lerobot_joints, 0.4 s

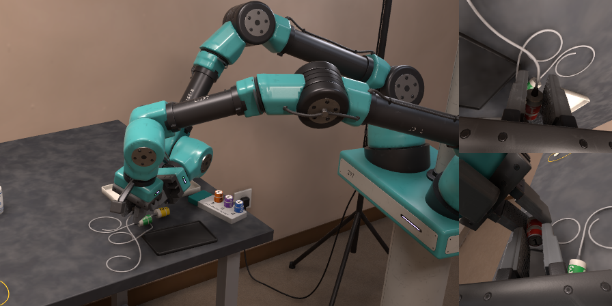R joints -1 60 86 133 39 29, 791 -10 78, 79 58 -22, 50 -80 -33, 18. L joints -15 72 44 -5 64 -125, 829 19 73, 4 -27 -96, 61 -75 24, 21. Camera 1223 1405 875, -37 -83 -41, -92 38 5
{"right_j1.pos": -0.6, "right_j2.pos": 60.0, "right_j3.pos": 86.0, "right_j4.pos": 133.1, "right_j5.pos": 38.8, "right_j6.pos": 28.8, "right_grip.pos": 20, "left_j1.pos": -15.4, "left_j2.pos": 71.5, "left_j3.pos": 43.8, "left_j4.pos": -5.5, "left_j5.pos": 63.7, "left_j6.pos": -124.6, "left_grip.pos": 22}

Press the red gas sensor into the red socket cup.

{"right_j1.pos": -1.1, "right_j2.pos": 60.8, "right_j3.pos": 84.4, "right_j4.pos": 133.1, "right_j5.pos": 38.2, "right_j6.pos": 29.4, "right_grip.pos": 0, "left_j1.pos": -15.6, "left_j2.pos": 71.4, "left_j3.pos": 44.2, "left_j4.pos": -5.0, "left_j5.pos": 63.7, "left_j6.pos": -124.6, "left_grip.pos": 0}
